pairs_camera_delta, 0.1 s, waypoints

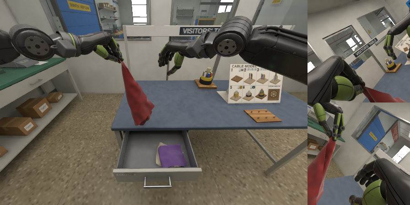R 46 -135 437, -33 48 82, -56 -79 24, 32, tips 15 24 124, 21 70 125, 4 70 125, -13 70 122, -28 73 109. L -128 -163 420, 44 30 85, -47 88 -7, 0, tips 11 -42 124, 19 -49 125, 2 -50 126, -13 -47 122, -28 -49 110. Base. Head 0 36. Camera 1334, 0 -81 -59

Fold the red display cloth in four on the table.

R: position x=+13 y=+7 z=+2 rotation rx=-1.3 ry=+0.7 rz=+2.3 grip=+1 thumb thumb_x=+0 thumb_y=-1 thumb_z=+0 index index_x=+0 index_y=+0 index_z=+0 middle middle_x=+0 middle_y=+0 middle_z=+0 ring ring_x=+1 ring_y=+0 ring_z=+0 little little_x=+0 little_y=-1 little_z=-1 | L: position x=+0 y=+0 z=+0 rotation rx=-0.3 ry=+0.2 rz=-0.6 thumb thumb_x=+6 thumb_y=-25 thumb_z=-12 index index_x=+0 index_y=+15 index_z=-6 middle middle_x=+3 middle_y=+9 middle_z=-5 ring ring_x=+0 ring_y=+0 ring_z=+0 little little_x=+0 little_y=+0 little_z=+0 | base forward=+0 left=+1 turn_left=+0.0
